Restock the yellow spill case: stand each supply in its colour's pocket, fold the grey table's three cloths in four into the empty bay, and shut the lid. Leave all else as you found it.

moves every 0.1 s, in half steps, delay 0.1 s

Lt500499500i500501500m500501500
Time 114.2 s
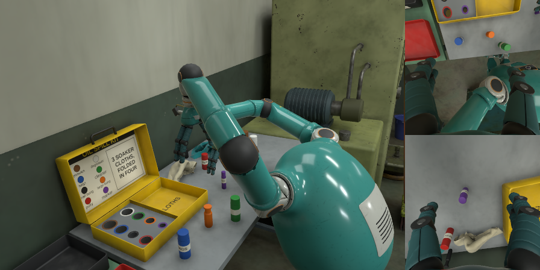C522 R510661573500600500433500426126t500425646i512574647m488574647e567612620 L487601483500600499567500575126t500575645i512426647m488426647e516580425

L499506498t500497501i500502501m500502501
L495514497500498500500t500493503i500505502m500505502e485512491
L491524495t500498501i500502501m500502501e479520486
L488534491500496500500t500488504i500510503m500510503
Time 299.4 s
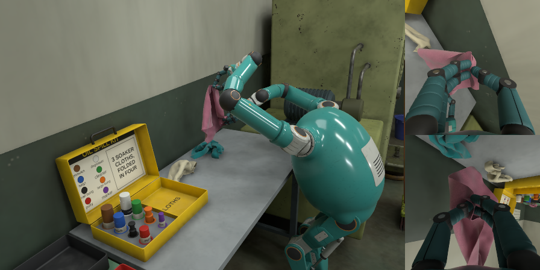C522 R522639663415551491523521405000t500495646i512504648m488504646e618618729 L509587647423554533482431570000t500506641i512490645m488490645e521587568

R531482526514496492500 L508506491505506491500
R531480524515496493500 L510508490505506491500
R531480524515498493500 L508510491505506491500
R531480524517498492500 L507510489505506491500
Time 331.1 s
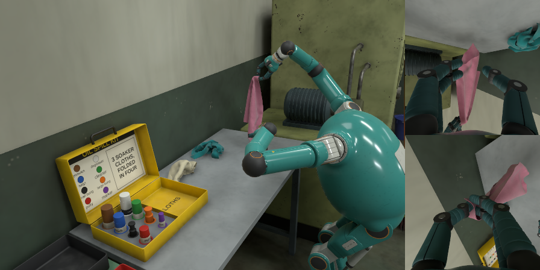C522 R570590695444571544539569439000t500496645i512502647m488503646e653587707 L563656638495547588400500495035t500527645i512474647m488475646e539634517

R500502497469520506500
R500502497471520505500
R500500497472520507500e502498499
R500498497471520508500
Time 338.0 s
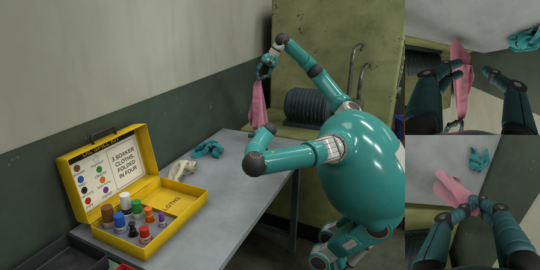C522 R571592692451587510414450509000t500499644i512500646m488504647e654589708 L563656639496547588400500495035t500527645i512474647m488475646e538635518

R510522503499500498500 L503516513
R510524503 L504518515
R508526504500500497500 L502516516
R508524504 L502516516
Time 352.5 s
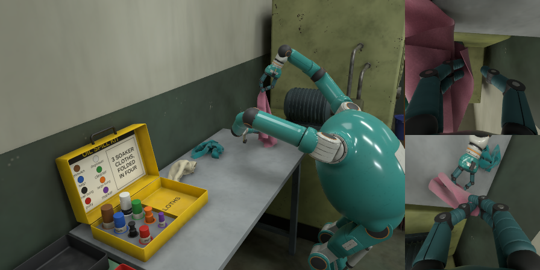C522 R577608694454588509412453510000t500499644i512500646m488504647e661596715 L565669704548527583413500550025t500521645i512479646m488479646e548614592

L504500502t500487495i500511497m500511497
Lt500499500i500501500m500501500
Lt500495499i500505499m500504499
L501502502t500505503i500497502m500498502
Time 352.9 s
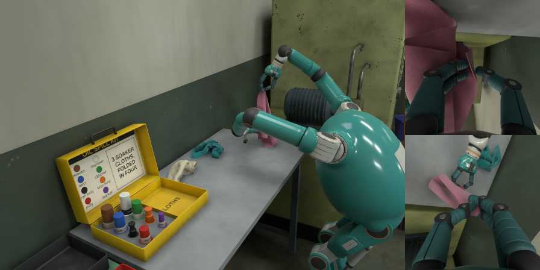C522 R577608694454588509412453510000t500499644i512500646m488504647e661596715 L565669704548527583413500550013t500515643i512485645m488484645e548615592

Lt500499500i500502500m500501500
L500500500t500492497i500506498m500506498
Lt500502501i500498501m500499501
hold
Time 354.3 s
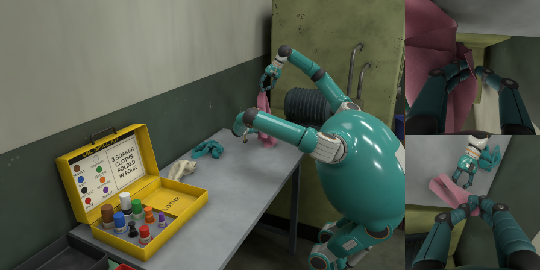C522 R577608694454588509412453510000t500499644i512500646m488504647e661596715 L565670704548527583413500550005t500512645i512490647m488489647e548615592

Lt500496501i500506500m500505500
Lt500496501i500506500m500505500
Lt500495500i500506500m500505500
Lt500494499i500505499m500505500
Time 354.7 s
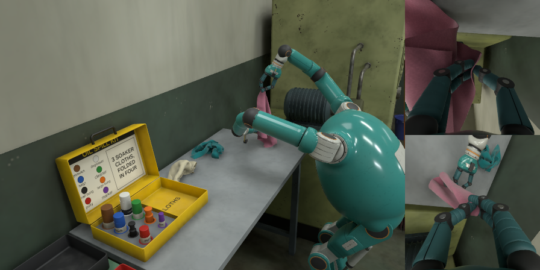C522 R577608694454588509412453510000t500499644i512500646m488504647e661596715 L565670704548527583413500550000t500509647i512496648m488494647e548615592

Lt500492499m500506500
Lt500487494i500512495m500509496
Lt500475485i500521489m500520489
Lt500465475i500530482m500528482
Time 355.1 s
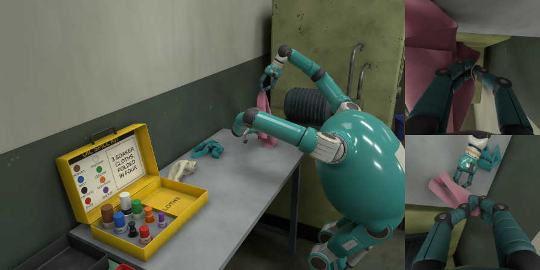C522 R577608694454588509412453510000t500499644i512500646m488504647e661596715 L565670704548527583413500550000t500507647i512497648m488496648e548615592

hold
Lt500467477i500527483m500526484
hold
hold
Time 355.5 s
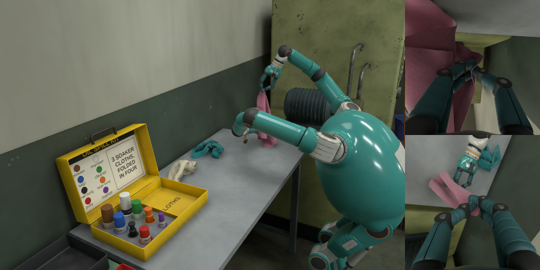C522 R577608694454588509412453510000t500499644i512500646m488504647e661596715 L565670704548527583413500550000t500505646i512499647m488497646e548615592

hold
hold
R500500500503496498500 L496500495498498501500
R500500500506492498500 L493498488498496504500
R502500499509486498500 L490496477496490508500
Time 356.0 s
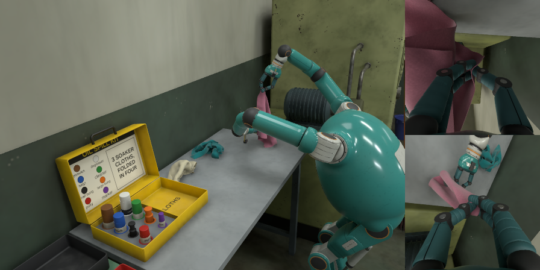C522 R577608694454588510412454506000t500499644i512500646m488504647e661596715 L565669703546529584413499549000t500505646i512499647m488497646e548613591

R502500499510480497500e504496499 L486498470496486511500
R503500498513478497500 L484498464496486514500
R503500498513476497500 L483498462496486514500
R502502499513476497500 L483496462494484515500
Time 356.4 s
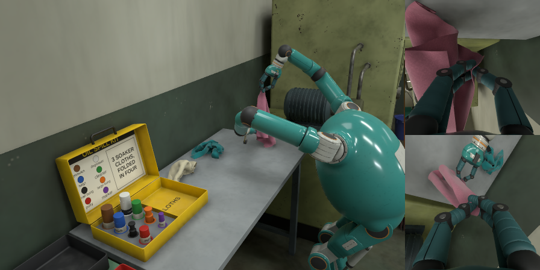C522 R577608693454588510411456487000t500499644i512500646m488505647e661596715 L561669696534535587408491539000t500504645i512499647m488497647e544609581

R502502499515476496500 L486496463492484516500
R505502496515474496500 L489494463492484519500
R505502496515474496500 L492492461491484520500
R505502496515476496500 L491492459491484520500
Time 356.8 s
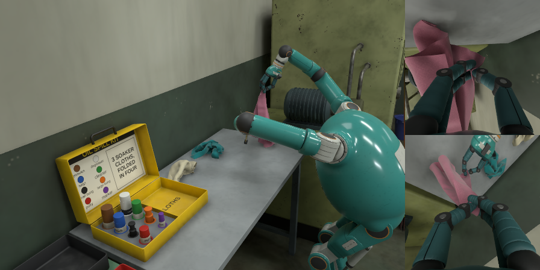C522 R578608693455588511415461466000t500499644i512499646m488505647e661596715 L558667688517544588406480528000t500503645i512498647m488497647e537616566

R505502496515476496500 L487492462491486520500
R505502496513476497500 L489488463491486520500e498488471
R505502496513476497500 L491486463488486520500e504472479
R506504495515474496500 L491486463486488518500
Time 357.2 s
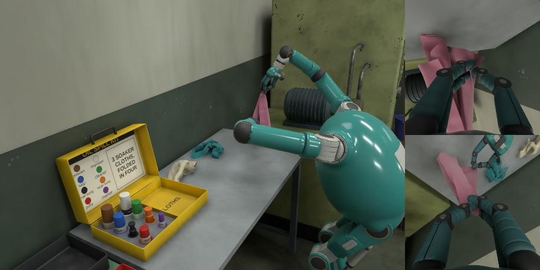C522 R579609692455588512422467447000t500500644i512499646m488505647e661597715 L555665679500552585408467520000t500503645i512498647m488497647e535617559

R506504495515474496500 L490486462485488520500
R506504495515476496500 L493486462485488520500t500470479
R508504494515476496500 L496484465484490518500
R508504494513474494500 L494484464482492516500
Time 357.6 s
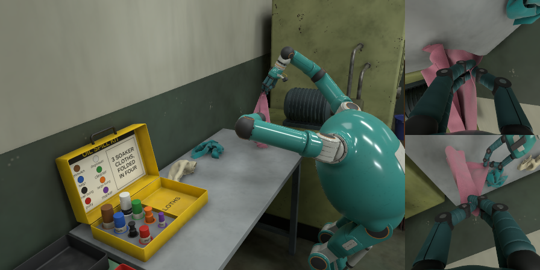C522 R580610691455588513433476430000t500500644i512499646m488505647e662597716 L553662671485560579411456516000t500503644i512498647m488496647e537610556

R506502495513474494500e507496499 L497482464483492514500e515456493
R508502494513476497500 L498482466483494514500e515456490
R508502494513476497500 L496480465483496514500
R506504495513476494500m500475485 L498480466483494514500
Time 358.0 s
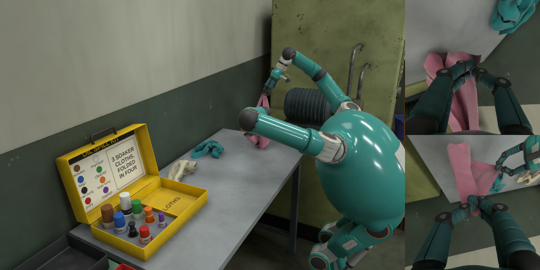C522 R582611689455588514447486416000t500500644i512499646m488505647e663597716 L552658662475567570416449518000t500502644i512498648m488496647e540602553

R506504495513476494500 L498478466483494514500
R508504494515474496500 L500478467483498511500
R509504495513476497500 L499478470483498508500
R506502498509486498500 L499486483
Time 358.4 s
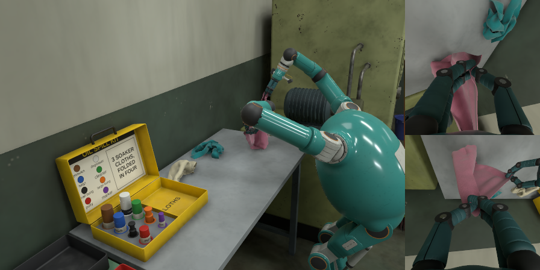C522 R584612688455588515463497407000t500500643i512499646m488505647e663598716 L551653655467573561420445523000t500502644i512498648m488496648e543596552

L499496496496500501500
hold
hold
hold
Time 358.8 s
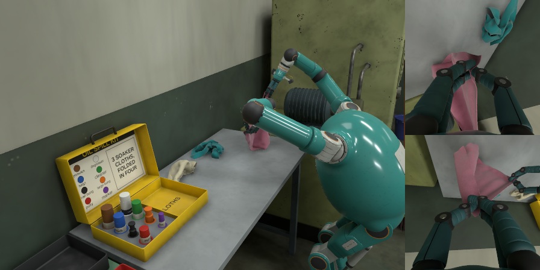C522 R584612688455588515465498406000t500500643i512499646m488505647e663598716 L551652654467573559420445524000t500502644i512498648m488496648e543595551

hold
hold
hold
hold
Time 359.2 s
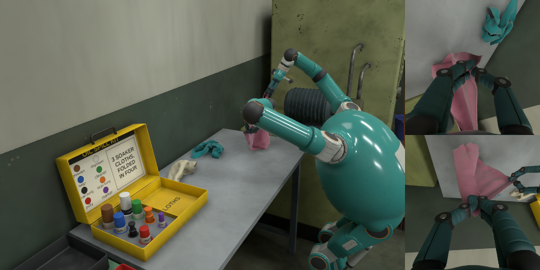C522 R584612688455588515465498406000t500500643i512499646m488505647e663598716 L551652654467573559420445524000t500502644i512498648m488496648e543595551

hold
hold
hold
hold
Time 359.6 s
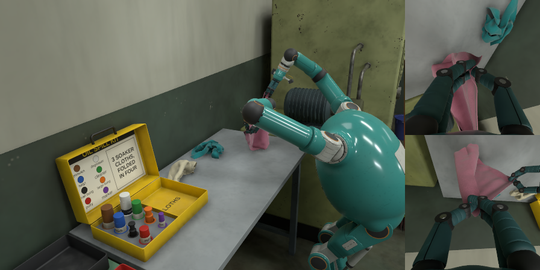C522 R584612688455588515465498406000t500500643i512499646m488505647e663598716 L551652654467574559420445524000t500502644i512498648m488496648e543595552

hold
hold
hold
hold
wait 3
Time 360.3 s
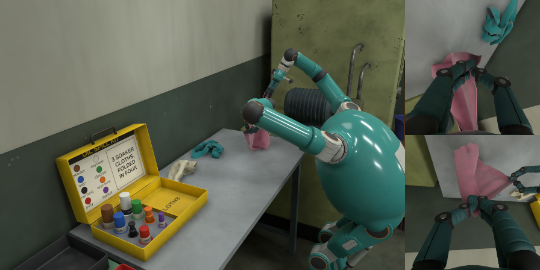C522 R584612688455588515465498406000t500500643i512499646m488505647e663598716 L551652654467573559420445524000t500501644i512498648m488496648e543595551

hold
hold
hold
hold
hold
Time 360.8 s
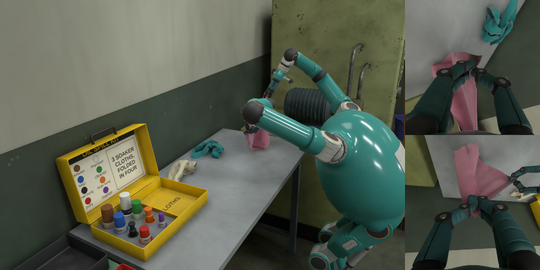C522 R584612688455588515465498406000t500500643i512499646m488505647e663598716 L551652654467573559420445524000t500501644i512498648m488496648e543595551

hold
hold
hold
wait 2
Lt500473481
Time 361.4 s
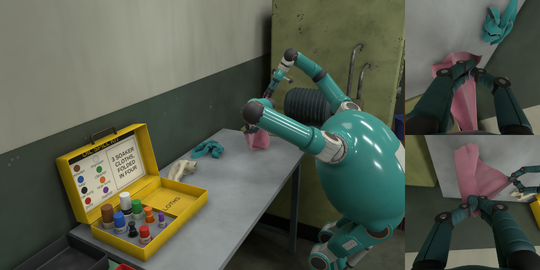C522 R584612688455588515465498406000t500500643i512499646m488505647e663598716 L551652654467573559420445524000t500500643i512498648m488496648e543595551

hold
hold
hold
hold
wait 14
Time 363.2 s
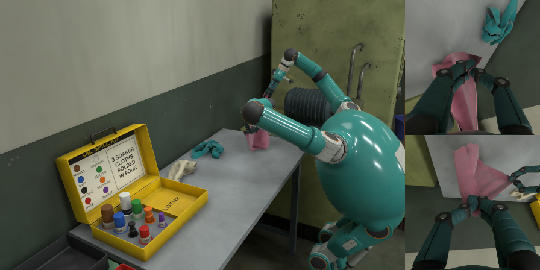C522 R584612688455588515465498406000t500500643i512499646m488505647e663598716 L551652654467573559420445524000t500500643i512497648m488496648e543595551

hold
hold
hold
hold
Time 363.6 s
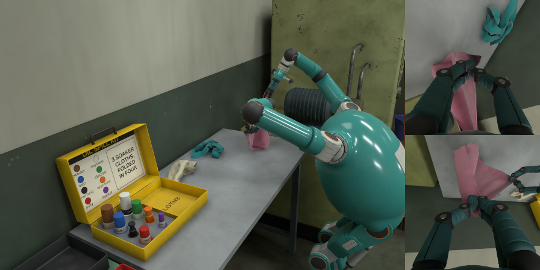C522 R584612688455588515465498406000t500500643i512499646m488505647e663598716 L551652654467573559420445524000t500499643i512497648m488496648e543595551

hold
hold
hold
hold
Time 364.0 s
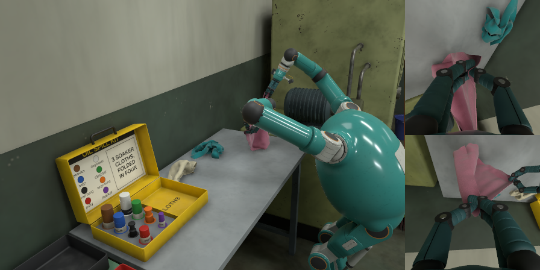C522 R584612688455588515465498406000t500500643i512499646m488505647e663598716 L551652654467573559420445524000t500499643i512497648m488496648e543595551

hold
hold
hold
hold
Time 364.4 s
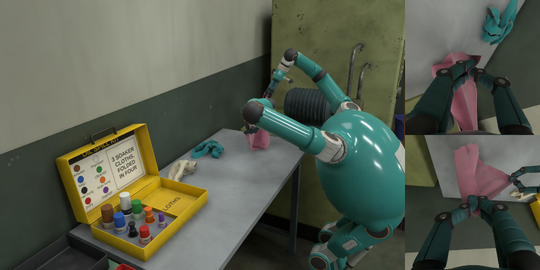C522 R584612688455588515465498406000t500500643i512499646m488505647e663598716 L551652654467573559420445524000t500499643i512497648m488496648e543595551

hold
hold
hold
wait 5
R503500498506488498500 L500488487494500502500
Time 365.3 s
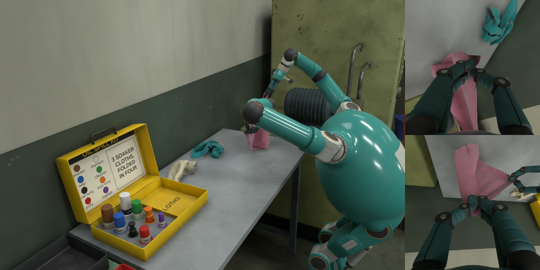C522 R584612688455588515465498406000t500500643i512499646m488505647e663598716 L551652654467573559420445524000t500499643i512497648m488496648e543595551

R506502495512478496500 L501476476487500506500e515472490
R508504494513476494500 L503470472485500507500
R508504494513476494500 L505470473485500507500
R505504493513474494500 L505470473485500504500
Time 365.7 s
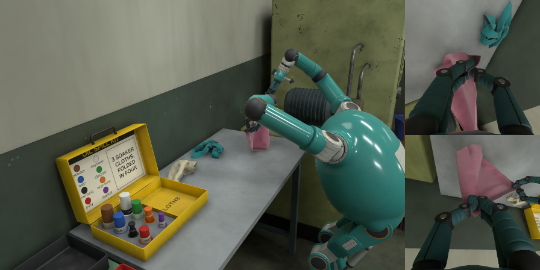C522 R585612687456588516479507402000t500500643i512499646m488505647e663598716 L552647649464577553422444529000t500499643i512497648m488496648e546590549

R505504493515474496500 L505468473487500503500
R506504495515474496500 L504470476487502503500
R509504495513474494500 L504468476487502503500
R506504495513476494500 L505468478488502501500e501500494
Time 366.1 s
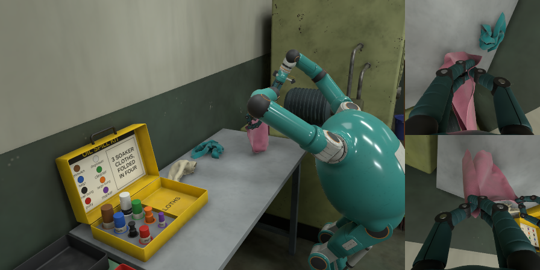C522 R587613686456588516502519402000t500500643i512499646m488505647e663598717 L553640643462581544424446536000t500499643i512496649m488496648e549586547

R505504496513476494500 L505468478488502501500e500500497
R503502495513476494500 L504468479488500501500e505494496
R506502495512476496500e504496499 L506466482490500500500e503496498
R505502496512474496500e506496501 L506466482492502499500e500502500
